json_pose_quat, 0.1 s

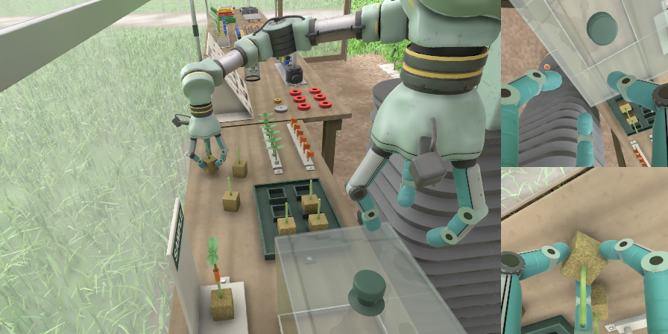R 610 -237 46, 0 0 -100, -83 -56 0, 37, tips 0 -26 146, 24 12 146, -24 12 146. L 347 334 289, 0 0 -100, 100 1 0, 54, tips 0 35 147, 30 -18 147, -31 -17 147. Base. Camera 520 596 539, -3 -84 -54, -99 8 -7
{"right": {"position": [0.610, -0.237, 0.046], "rotation": [0.000, -0.884, 0.467, -0.001], "gripper": 0.037, "thumb": [0.000, -0.026, 0.146], "index": [0.024, 0.012, 0.146], "middle": [-0.024, 0.012, 0.146]}, "left": {"position": [0.347, 0.334, 0.289], "rotation": [0.000, -0.703, -0.711, 0.000], "gripper": 0.054, "thumb": [0.000, 0.035, 0.147], "index": [0.030, -0.018, 0.147], "middle": [-0.031, -0.017, 0.147]}, "base": [0.000, 0.000, 0.000]}

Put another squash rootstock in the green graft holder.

{"right": {"position": [0.593, -0.213, 0.068], "rotation": [0.000, -0.865, 0.501, -0.001], "gripper": 0.022, "thumb": [0.000, -0.023, 0.145], "index": [0.016, 0.010, 0.144], "middle": [-0.016, 0.010, 0.144]}, "left": {"position": [0.346, 0.334, 0.289], "rotation": [0.000, -0.703, -0.711, -0.001]}}
